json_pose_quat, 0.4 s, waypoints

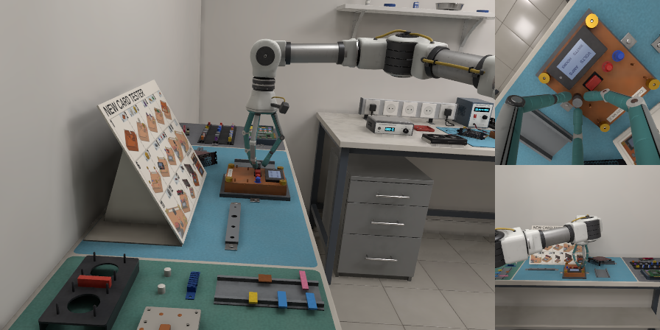R 641 -435 59, 1 -2 -100, 93 37 0, 23, tips 0 -17 199, 15 9 199, -15 9 200. Base. Camera 486 633 398, 16 -94 -31, -98 -19 6
{"arm": {"position": [0.641, -0.435, 0.059], "rotation": [0.009, 0.560, 0.828, -0.008], "gripper": 0.023, "thumb": [0.000, -0.017, 0.199], "index": [0.015, 0.009, 0.199], "middle": [-0.015, 0.009, 0.200]}, "base": [0.000, 0.000, 0.000]}

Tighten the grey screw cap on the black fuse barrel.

{"arm": {"position": [0.641, -0.435, 0.062], "rotation": [-0.001, 0.388, 0.922, 0.000], "thumb": [0.000, -0.018, 0.199], "middle": [-0.015, 0.010, 0.199]}}
